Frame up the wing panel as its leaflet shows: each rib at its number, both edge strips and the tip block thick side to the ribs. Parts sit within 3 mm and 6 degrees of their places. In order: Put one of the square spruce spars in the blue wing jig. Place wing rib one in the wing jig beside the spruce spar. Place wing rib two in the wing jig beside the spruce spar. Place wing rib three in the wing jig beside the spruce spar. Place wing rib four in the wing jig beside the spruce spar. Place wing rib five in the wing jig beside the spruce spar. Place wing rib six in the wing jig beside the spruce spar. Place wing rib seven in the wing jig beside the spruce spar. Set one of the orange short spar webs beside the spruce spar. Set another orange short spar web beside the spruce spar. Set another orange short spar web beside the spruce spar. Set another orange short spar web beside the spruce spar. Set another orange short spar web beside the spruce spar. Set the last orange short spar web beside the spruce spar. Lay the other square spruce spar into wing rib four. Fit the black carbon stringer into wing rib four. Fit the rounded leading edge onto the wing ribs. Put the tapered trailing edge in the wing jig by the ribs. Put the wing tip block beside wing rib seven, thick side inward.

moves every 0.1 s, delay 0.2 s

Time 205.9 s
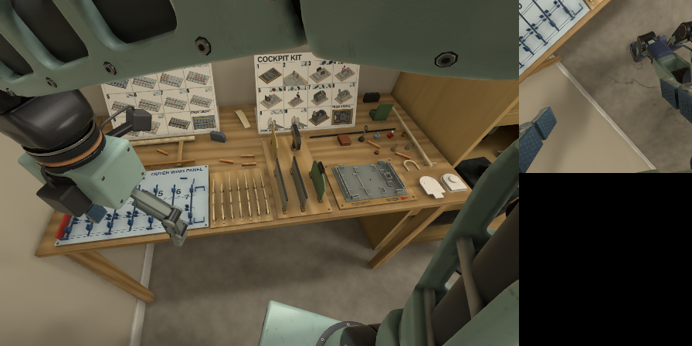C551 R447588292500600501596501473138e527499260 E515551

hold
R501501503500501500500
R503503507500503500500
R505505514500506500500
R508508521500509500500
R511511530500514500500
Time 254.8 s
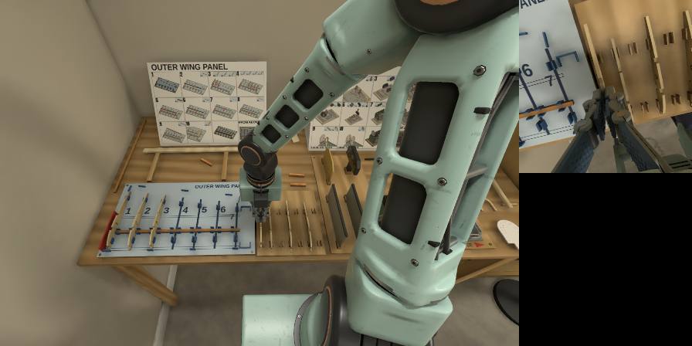C552 R496648330500600501600500501003e534507296 E499552

R452495502
R450498502e480511519
R450500502
R450501502
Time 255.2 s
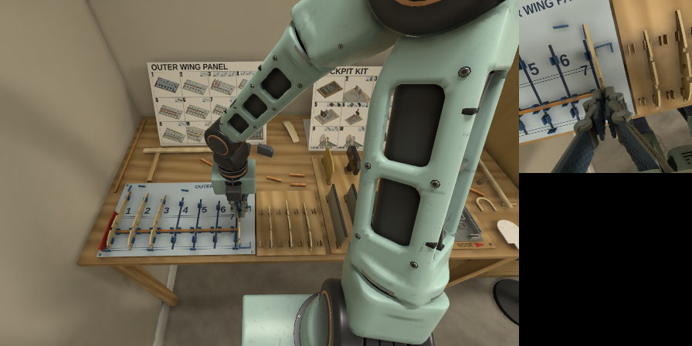C552 R480643330501600501600499501003e527507298 E499552

R449501502
R450502501
R451505501
R452507502e472520515
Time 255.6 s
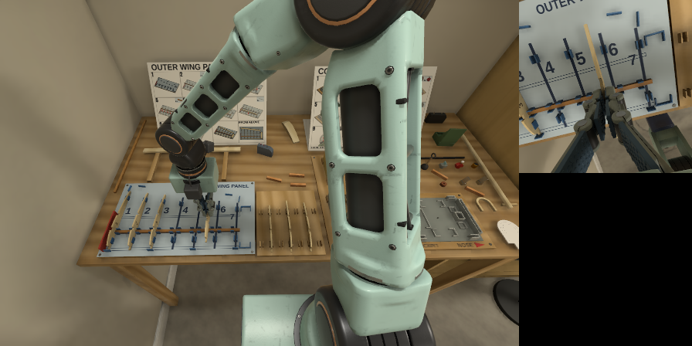C552 R460643331501600500600499501003e516514306 E499552

R461511502
R473515501
R485515500
R495511500
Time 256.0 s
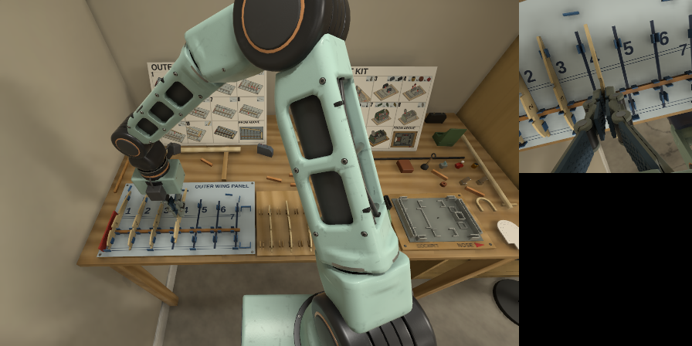C552 R437647332501600500600499501003e503523313 E499552

R500506500
R501502500
hold
hold
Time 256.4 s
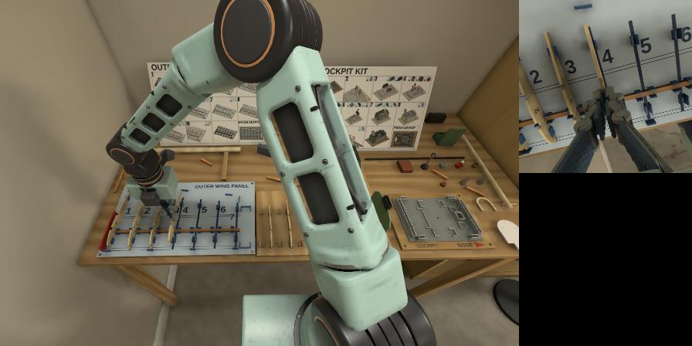C552 R433652332500600501600500501003e499526315 E499552

R500501500
R500503500
R500505500
R500506500
R500506500
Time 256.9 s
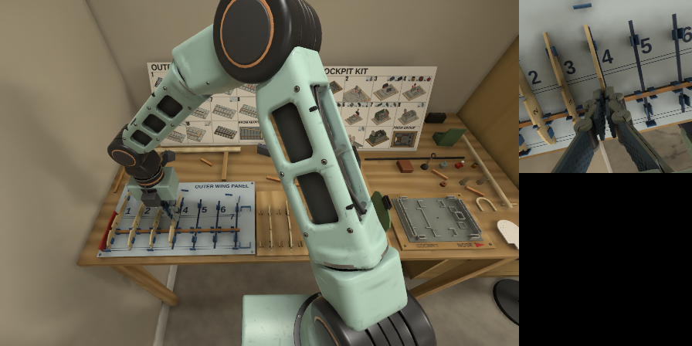C552 R433652332500600501600500501003e499526315 E499552

R500506500
R500506500
R500506500
R500505500
